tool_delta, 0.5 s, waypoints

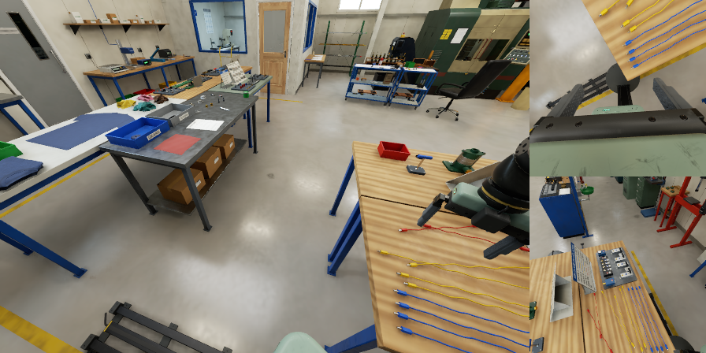R 432 366 217, 0 100 0, 75 0 -66, 110. Base. Head 41 41. Camera 731, 0 65 76, 100 0 0

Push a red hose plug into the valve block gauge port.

R500500500500500500500 B515469504
